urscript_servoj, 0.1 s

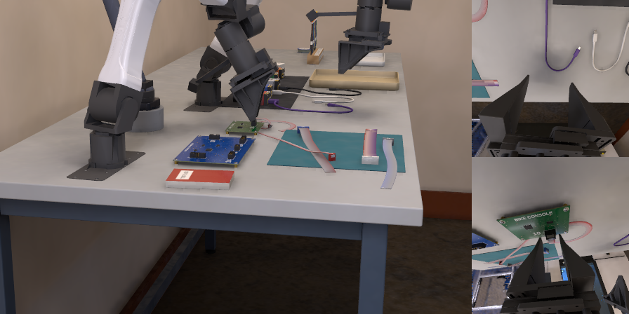R joints 71 22 99 45 117 61, 233 62 31, 50 5 -86, -10 99 0, 32. L joints 1 28 73 82 90 -4, 399 296 111, -5 1 -100, 9 100 0, 75. Camera 644 -1554 378, -26 93 -26, 96 27 1
servoj([1.2335, 0.3924, 1.7276, 0.7794, 2.0451, 1.0730]) # right
rq_move(147) # right
servoj([0.0241, 0.4835, 1.2711, 1.4351, 1.5756, -0.0676]) # left
rq_move(0) # left

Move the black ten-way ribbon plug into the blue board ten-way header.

rq_move(155) # right
